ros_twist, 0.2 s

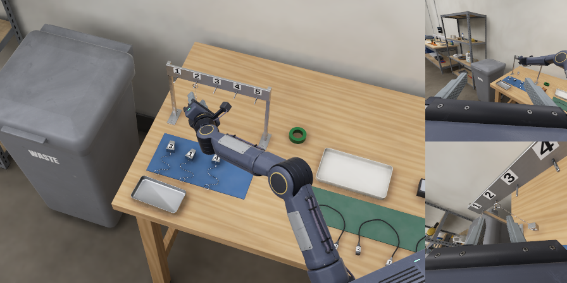R 604 -752 266, 44 -84 -31, -69 -10 -71, 40. L 376 87 495, 58 -81 -7, -81 -58 -4, 110. Camera 190 420 1791, 17 -55 -82, -96 -27 -2

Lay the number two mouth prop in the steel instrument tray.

right_twist: {linear: {x: 0.021, y: -0.077, z: -0.017}, angular: {x: 0.03, y: -0.03, z: -0.04}}
right_gripper: {position: 0.040}
left_twist: {linear: {x: 0.000, y: 0.002, z: 0.000}, angular: {x: 0.00, y: 0.00, z: 0.00}}
left_gripper: {position: 0.110}
